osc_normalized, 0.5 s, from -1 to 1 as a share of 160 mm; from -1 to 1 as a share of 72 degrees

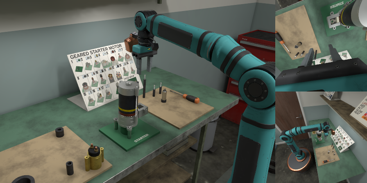R 611 -150 244, -1 1 -100, 24 97 1, 50. Base. Camera 8 739 654, 52 -73 -44, -80 -59 4

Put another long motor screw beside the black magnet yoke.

[0.306, -0.613, -0.226, 0.000, 0.002, -0.098, 0.09, 0.000, 0.000, 0.000]
